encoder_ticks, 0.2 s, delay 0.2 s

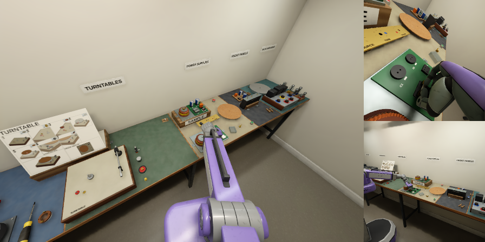R joints 12 75 33 -38 -59 74, 587 -212 24, 1 -3 -100, 33 -94 3, 0, tips 17 36 102, 19 58 102, 7 36 87, -8 32 78, -18 32 69. Torso joints 674. Base. Camera 34 157 836, 69 -12 -72, -17 -99 0
2190,2901,33,1611,1382,2892,0,17,36,102,19,58,102,7,36,87,-8,32,78,-18,32,69,674,0,0,2048

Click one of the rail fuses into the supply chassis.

2189,2901,34,1610,1380,2893,10,18,26,107,17,70,108,7,36,87,-8,32,78,-18,33,70,674,0,0,2048
